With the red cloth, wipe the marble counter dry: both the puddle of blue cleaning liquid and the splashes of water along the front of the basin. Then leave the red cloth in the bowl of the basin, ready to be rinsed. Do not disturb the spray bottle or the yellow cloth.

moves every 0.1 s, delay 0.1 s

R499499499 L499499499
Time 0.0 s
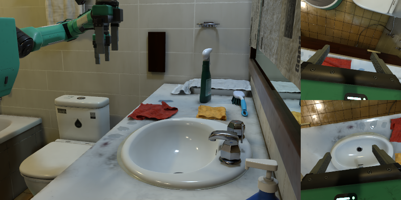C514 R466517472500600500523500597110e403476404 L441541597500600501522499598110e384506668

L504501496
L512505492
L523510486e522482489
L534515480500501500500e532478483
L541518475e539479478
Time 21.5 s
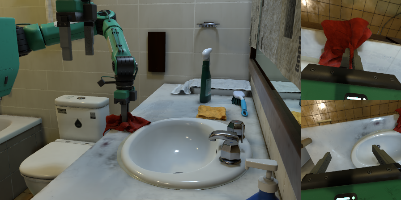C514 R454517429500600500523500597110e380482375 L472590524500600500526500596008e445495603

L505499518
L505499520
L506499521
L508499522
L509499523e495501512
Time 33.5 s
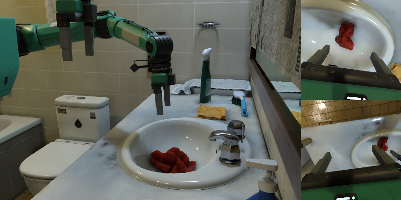C514 R454517429500600500523500597110e380482375 L508569493508600497526501597110e450497569

hold
hold
hold
hold
hold
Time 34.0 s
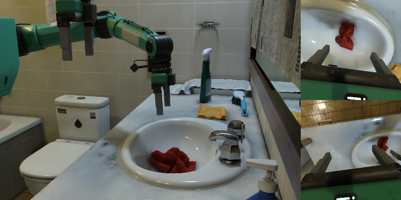C514 R454517429500600500523500597110e380482375 L508569492508600497526501597110e450497569

hold
hold
hold
hold
hold
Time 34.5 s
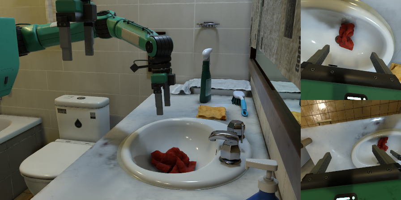C514 R454517429500600500523500597110e380482375 L508569492508600497526501597110e450497569

hold
hold
hold
hold
hold
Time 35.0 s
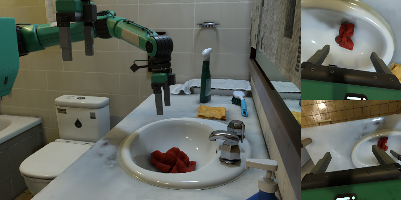C514 R454517429500600500523500597110e380482375 L508569492508600497526501597110e450497569

done
